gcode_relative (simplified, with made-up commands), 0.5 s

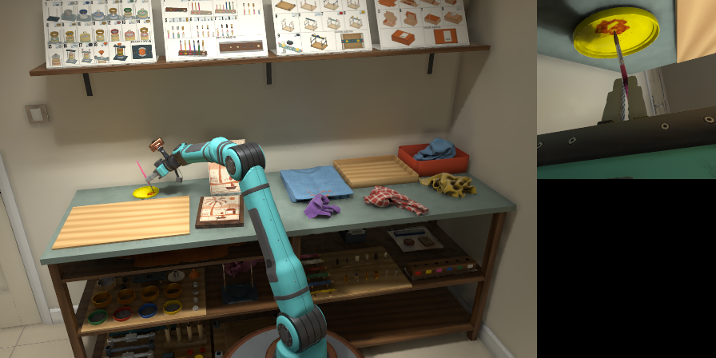R 368 932 81, -31 77 -56, -93 -37 0, 6. Base. Camera -957 -462 905, 79 45 -42, 48 -88 -3

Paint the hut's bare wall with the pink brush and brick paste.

G91 G1 X-2.2 Y6.9 Z-7.3 A0.0 B0.0 C0.0 S0.0
